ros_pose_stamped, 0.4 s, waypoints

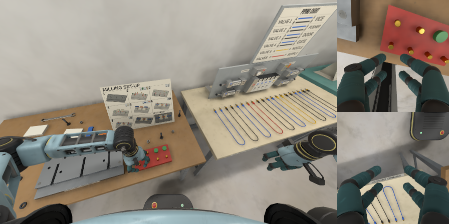R 268 -452 162, 0 0 -100, 0 100 0, 40, tips 19 -28 131, 19 28 131, -19 28 131, -19 -28 131. L 287 139 87, -12 -7 -99, 51 -86 0, 24, tips 19 20 131, 19 -20 131, -19 -20 131, -19 20 131. Base. Head 0 50. Camera 129 -1 668, 65 0 -76, 0 -100 0
right_pose: {position: {x: 0.2680, y: -0.4517, z: 0.1617}, orientation: {x: -0.001, y: 1.000, z: 0.002, w: 0.001}}
right_gripper: {position: 0.0396}
right_thumb: {thumb_x: 0.0186, thumb_y: -0.0280, thumb_z: 0.1313}
right_index: {index_x: 0.0186, index_y: 0.0278, index_z: 0.1313}
right_middle: {middle_x: -0.0186, middle_y: 0.0278, middle_z: 0.1313}
right_ring: {ring_x: -0.0186, ring_y: -0.0278, ring_z: 0.1313}
left_pose: {position: {x: 0.2873, y: 0.1392, z: 0.0871}, orientation: {x: 0.962, y: 0.263, z: -0.066, w: 0.018}}
left_gripper: {position: 0.0237}
left_thumb: {thumb_x: 0.0186, thumb_y: 0.0201, thumb_z: 0.1312}
left_index: {index_x: 0.0186, index_y: -0.0197, index_z: 0.1313}
left_middle: {middle_x: -0.0186, middle_y: -0.0197, middle_z: 0.1313}
left_ring: {ring_x: -0.0186, ring_y: 0.0195, ring_z: 0.1313}
base: {forward: 0.0000, left: 0.0000, turn_left: 0.000}
head: {pan: -0.001, tilt: 0.868}

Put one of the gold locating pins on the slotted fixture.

right_pose: {position: {x: 0.2685, y: -0.4510, z: 0.1617}, orientation: {x: 0.000, y: 1.000, z: 0.001, w: 0.000}}
right_gripper: {position: 0.0397}
right_thumb: {thumb_x: 0.0186, thumb_y: -0.0282, thumb_z: 0.1313}
right_index: {index_x: 0.0186, index_y: 0.0282, index_z: 0.1314}
right_middle: {middle_x: -0.0186, middle_y: 0.0282, middle_z: 0.1314}
right_ring: {ring_x: -0.0186, ring_y: -0.0282, ring_z: 0.1314}
left_pose: {position: {x: 0.2875, y: 0.1442, z: 0.0427}, orientation: {x: 0.962, y: 0.263, z: -0.066, w: 0.018}}
left_gripper: {position: 0.0244}
left_thumb: {thumb_x: 0.0186, thumb_y: 0.0206, thumb_z: 0.1316}
left_index: {index_x: 0.0186, index_y: -0.0201, index_z: 0.1314}
left_middle: {middle_x: -0.0186, middle_y: -0.0201, middle_z: 0.1314}
left_ring: {ring_x: -0.0186, ring_y: 0.0202, ring_z: 0.1313}
